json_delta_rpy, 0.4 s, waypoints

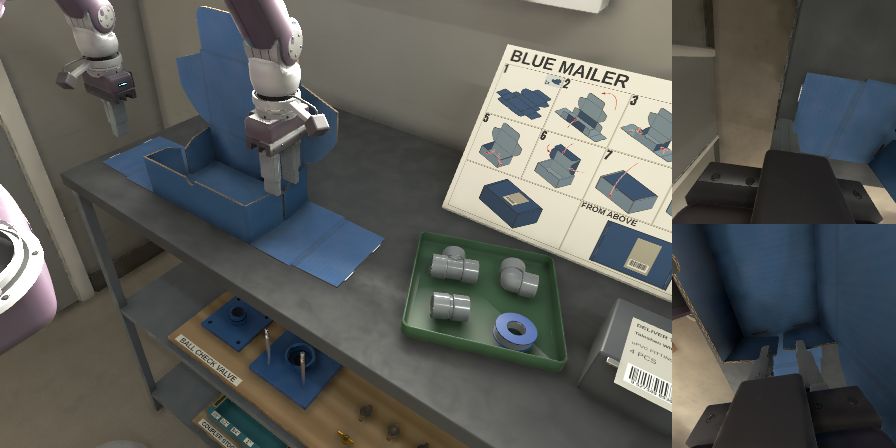R 504 -117 86, 2 -1 -100, 100 2 2, 34. L 485 314 45, -1 0 -100, 3 -100 0, 0. Base. Camera 27 -558 505, 65 45 -62, 59 -80 4

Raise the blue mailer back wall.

{"right": {"position": {"x": -2.4, "y": 0.6, "z": -15.5}, "rotation": {"roll": 0.2, "pitch": 1.4, "yaw": 0.0}, "grip": 0.38}, "left": {"position": {"x": 3.1, "y": -0.6, "z": -1.8}, "rotation": {"roll": 0.1, "pitch": 0.0, "yaw": 0.0}}, "base": {"forward": 0.1, "left": 0.1, "turn_left": 0.0}}
